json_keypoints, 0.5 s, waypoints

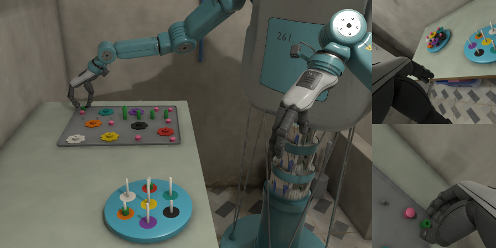R 390 -694 812, 0 0 -100, 75 -66 0, 25, tips 15 27 125, 24 67 126, 6 67 125. L 388 132 991, 0 0 -100, -100 0 0, 96, tips 15 12 123, 21 -106 124, 4 -106 125. Base. Camera 931 357 1290, -65 -61 -44, -69 72 2
{"right": {"points": [390.3, -694.0, 931.9, 373.0, -679.7, 811.9, 406.9, -709.2, 811.9], "thumb": [15.1, 27.2, 124.5], "index": [24.2, 67.1, 125.6], "middle": [6.1, 67.1, 125.5]}, "left": {"points": [388.1, 131.7, 1110.5, 330.0, 131.7, 990.6, 446.0, 131.8, 990.5], "thumb": [15.2, 12.0, 123.1], "index": [21.2, -105.7, 124.2], "middle": [4.1, -106.2, 125.3]}, "base": [0.0, 0.0, 0.000]}

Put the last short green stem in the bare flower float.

{"right": {"points": [390.2, -693.9, 920.2, 372.9, -679.7, 800.1, 406.8, -709.3, 800.2], "thumb": [14.8, 27.3, 124.6], "index": [24.2, 67.6, 124.6], "middle": [6.1, 67.9, 125.4]}, "base": [0.0, -0.1, 0.000]}
